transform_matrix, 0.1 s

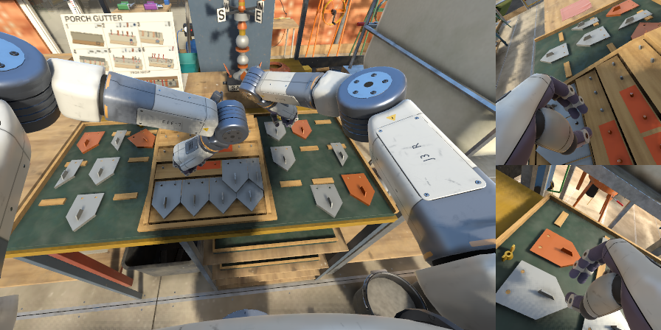R 721 -182 94, 19 -5 -98, 2 -100 6, 20, tips 15 30 124, 23 65 125, 7 64 125, -10 40 66, -22 39 59. L 521 121 118, 26 6 -96, 12 -99 -3, 19, tips 15 -29 124, 23 -64 126, 6 -64 125, -10 -40 66, -21 -39 59. Base. Camera 127 -5 557, 65 -5 -76, -8 -100 0
right matrix: 0.981 0.015 0.192 0.721 0.026 -0.998 -0.052 -0.182 0.191 0.056 -0.980 0.094; gripper: 0.020; thumb: 0.015 0.030 0.124; index: 0.023 0.065 0.125; middle: 0.007 0.064 0.125; ring: -0.010 0.040 0.066; little: -0.022 0.039 0.059
left matrix: 0.959 0.118 0.258 0.521 0.105 -0.992 0.064 0.121 0.263 -0.034 -0.964 0.118; gripper: 0.019; thumb: 0.015 -0.029 0.124; index: 0.023 -0.064 0.126; middle: 0.006 -0.064 0.125; ring: -0.010 -0.040 0.066; little: -0.021 -0.039 0.059
base: 0.000 0.000 0.000

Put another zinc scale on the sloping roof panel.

right matrix: 0.981 0.016 0.193 0.721 0.026 -0.998 -0.051 -0.182 0.192 0.055 -0.980 0.092; little: -0.021 0.039 0.059
left matrix: 0.965 0.100 0.243 0.530 0.086 -0.994 0.070 0.180 0.248 -0.046 -0.968 0.121; gripper: 0.020; thumb: 0.015 -0.030 0.125; little: -0.021 -0.039 0.058
